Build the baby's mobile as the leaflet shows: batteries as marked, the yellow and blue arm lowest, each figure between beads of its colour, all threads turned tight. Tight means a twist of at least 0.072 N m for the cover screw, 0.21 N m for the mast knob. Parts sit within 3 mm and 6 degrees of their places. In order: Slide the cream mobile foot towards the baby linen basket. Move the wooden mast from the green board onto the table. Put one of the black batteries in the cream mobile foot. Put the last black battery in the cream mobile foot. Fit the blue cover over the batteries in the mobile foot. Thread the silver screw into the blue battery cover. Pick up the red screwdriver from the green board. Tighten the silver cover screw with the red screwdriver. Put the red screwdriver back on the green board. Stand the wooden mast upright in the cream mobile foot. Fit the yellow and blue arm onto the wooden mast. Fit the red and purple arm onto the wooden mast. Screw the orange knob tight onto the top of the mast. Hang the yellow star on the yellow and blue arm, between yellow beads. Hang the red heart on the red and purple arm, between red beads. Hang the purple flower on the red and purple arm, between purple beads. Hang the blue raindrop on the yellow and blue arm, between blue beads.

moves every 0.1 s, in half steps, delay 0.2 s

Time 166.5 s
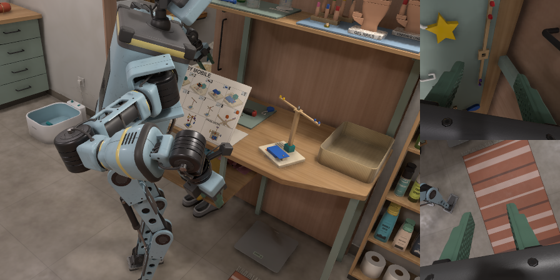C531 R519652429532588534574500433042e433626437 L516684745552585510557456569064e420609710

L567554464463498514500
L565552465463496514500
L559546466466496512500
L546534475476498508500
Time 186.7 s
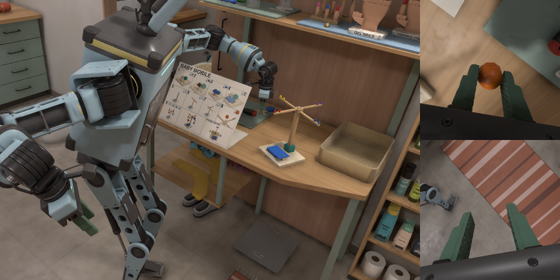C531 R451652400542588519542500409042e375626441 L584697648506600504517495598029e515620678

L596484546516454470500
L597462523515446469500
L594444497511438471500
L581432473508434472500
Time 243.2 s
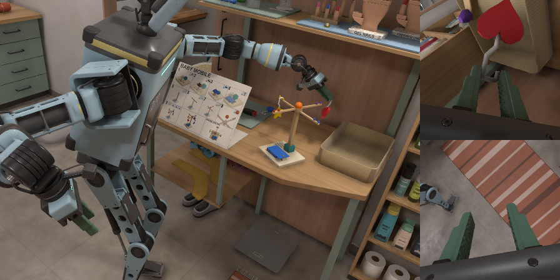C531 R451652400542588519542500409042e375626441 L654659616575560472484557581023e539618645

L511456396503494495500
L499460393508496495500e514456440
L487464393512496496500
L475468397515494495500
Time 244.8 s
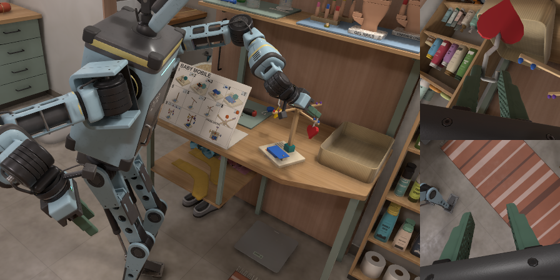C531 R451652400543588519542500409042e375626441 L613649553581556515464528589023e541590611

L414518554539486487500
L437514548534488488500
L460508534522492491500
L481506519512494496500e499500487
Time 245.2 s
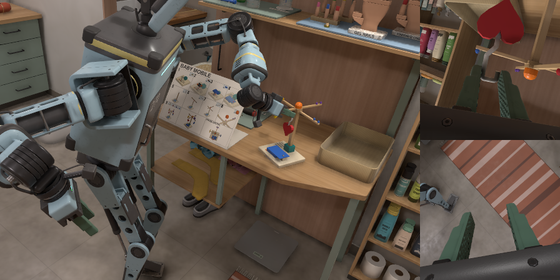C531 R451652400542588519542500409042e375626441 L590654564584540538457505590023e540588605

Le498496492
hold
hold
L501502510499500502500
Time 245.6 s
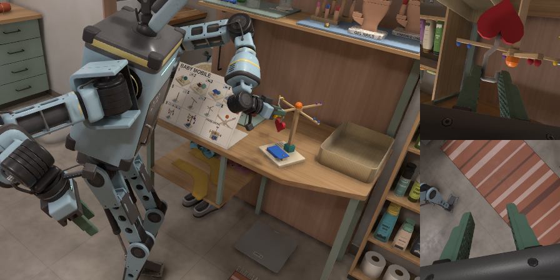C531 R451652400542588519542500409042e375626441 L586655567583534544454500589023e539588603

L503504521
L504506531499500502500
L505506536
L503506540501500503500
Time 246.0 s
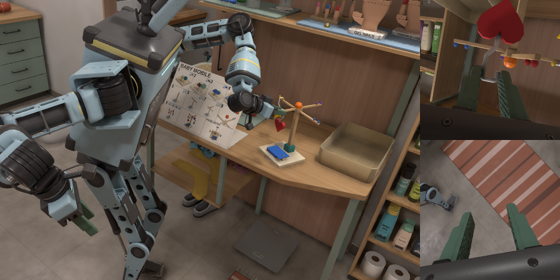C531 R451652400542588519542500409042e375626441 L587655569583535543454500589023e540588605

L501504536
L495504530
L490504524
L489506517
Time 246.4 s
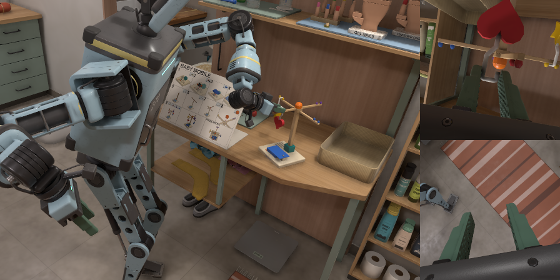C531 R451652400543588519542500409042e375626441 L587656577583536543454499589023e540587612

L490510512
L490514508
L491516506
L493518503
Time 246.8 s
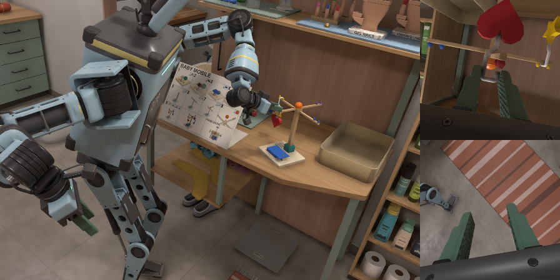C531 R451652400542588519542500409042e375626441 L585658581583536543454499589023e540588615

L496518502e502504494
L498514499
L500510500
hold
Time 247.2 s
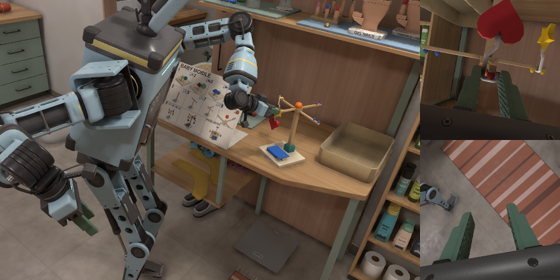C531 R451652400543588519542500409042e375626441 L584662582583536543454499589023e541589614

L500502500500500500513
hold
hold
hold
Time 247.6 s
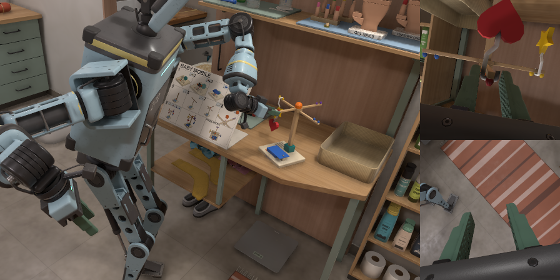C531 R451652400542588519542500409042e375626441 L584663582583536543454499589036e541590614

hold
hold
hold
hold
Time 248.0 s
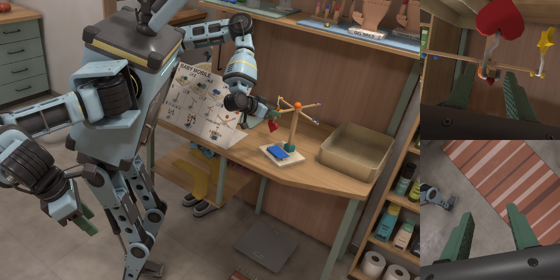C531 R451652400542588519542500409042e375626441 L584663582583536543454499589036e541590613

hold
L495498497
L487496494
L477494488499500497500
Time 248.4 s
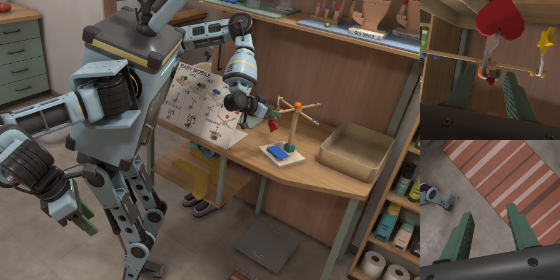C531 R451652400542588519542500409042e375626441 L584663582583536544454499589036e541590613

L468492483
L463480479
L466466483
L481452500499496502500
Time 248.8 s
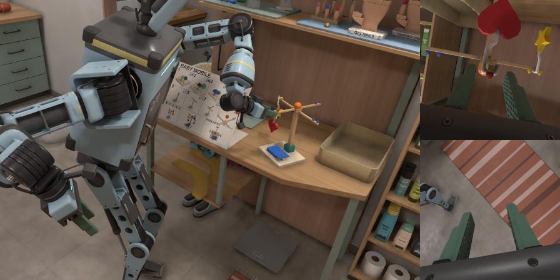C531 R451652400542588519542500409042e375626441 L578661579583535543454500589036e540589611

L499444521498490506500
L525446551499484513500e481454557
L544458577501478522500
L555472593503472525500
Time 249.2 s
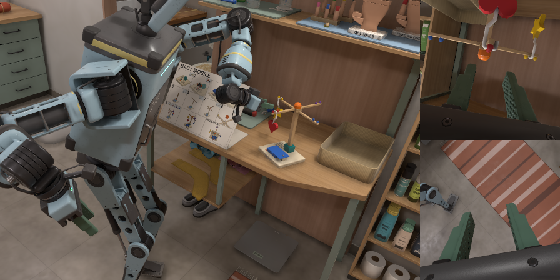C531 R451652400542588519542500409042e375626441 L575651581580538547450499586036e538581617

L560482599505468529500
L561492602505468534500
L555502603505468536500e498512534
L550512605506466539500e505522518
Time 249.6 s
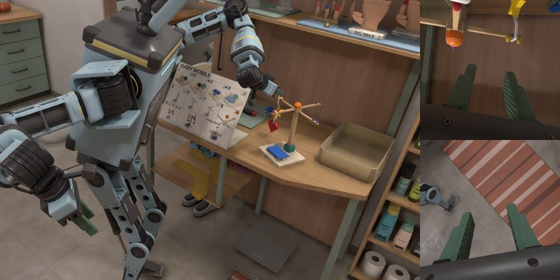C531 R451652400543588519542500409042e375626441 L586645598562549561436487576036e535579629

L546520604504466543500e511532509
L538534604502468546500
L530540602497470546500
L516552598492474547500
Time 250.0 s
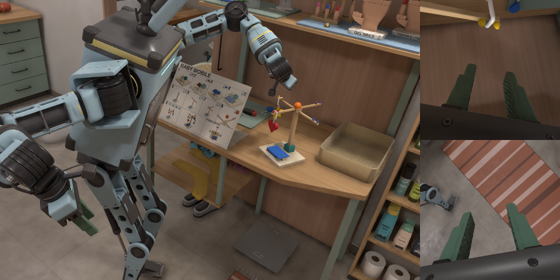C531 R451652400542588519542500409042e375626441 L597648620528560575426464557036e537584634

L504558592486478545500
L488566587478482543500
L474574583471486543500
L459580576463492540500
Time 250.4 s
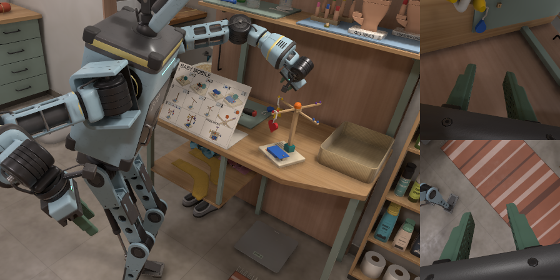C531 R451652400542588519542500409042e375626441 L601660644486569571434440545036e541602634

L447582569459498536500
L437578562456504532500
L430578555454508528500
L422576548452510524500
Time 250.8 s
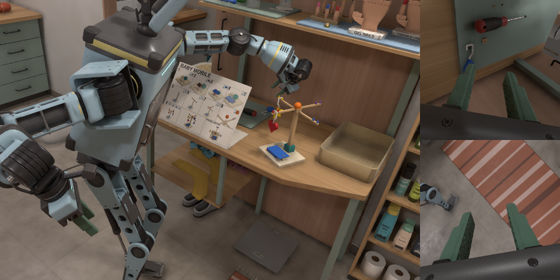C531 R451652400542588519542500409042e375626441 L594675658463577552448436557036e540611640

L416572544450512523500
L411564543451516519500
L407560543452518517500
L405554542451522514500
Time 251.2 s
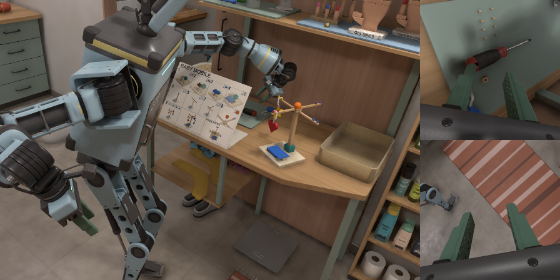C531 R451652400543588519542500409042e375626441 L575693670449583524467456583036e530619662

L402548540453526511500e436508568
L399534540456532506500
L393520542460536503500
L391506545466542498500
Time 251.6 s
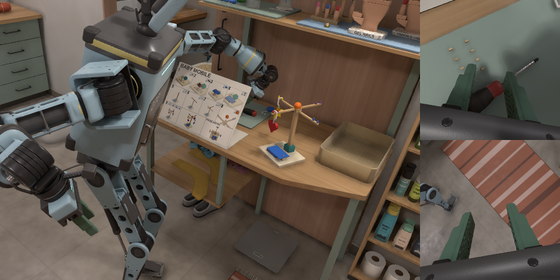C531 R451652400543588519542500409042e375626441 L554704679444582504487486598036e515621678

L394492544471548489500
L399482536479554480500
L402474528484558473500
L413472518490558468500
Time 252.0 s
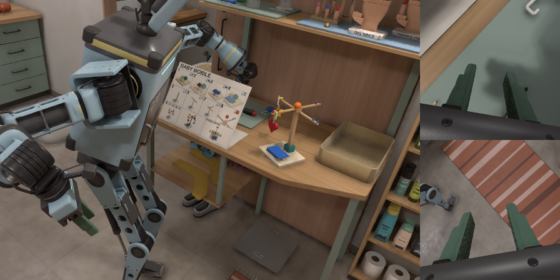C531 R451652400543588519542500409042e375626441 L530705689448586502521510597036e488618693

L421474509495554464500
L441478500497544467500
L462486497498530477500
L483494497500516488500
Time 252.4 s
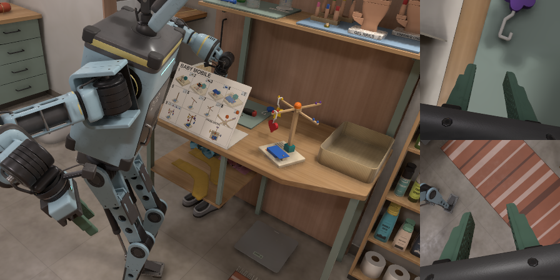C531 R451652400543588519542500409042e375626441 L513699692476596513560504580036e452618697

hold
hold
hold
L497500501
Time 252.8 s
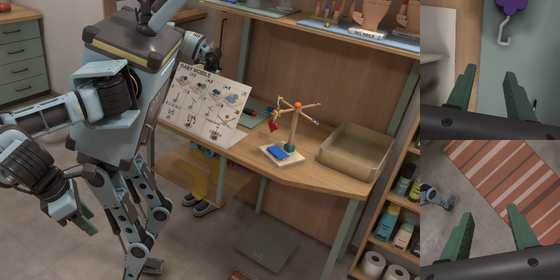C531 R451652400542588519542500409042e375626441 L510697691485598515569499572036e446618697

hold
B500502501
B501508506
B502515513
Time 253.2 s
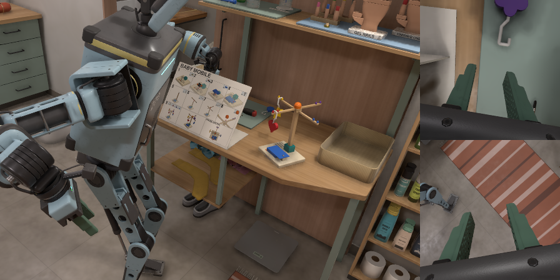C531 R451652400542588519542500409042e375626441 L509697691485598515569499573036e446618697

B502521518
B502521517
B501516512
hold
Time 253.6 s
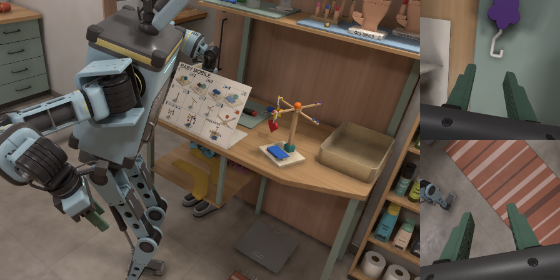C531 R459652407542588521546500411042e382626446 L505697701484598515566499576036e442618704

L499496494500500500500
hold
hold
hold
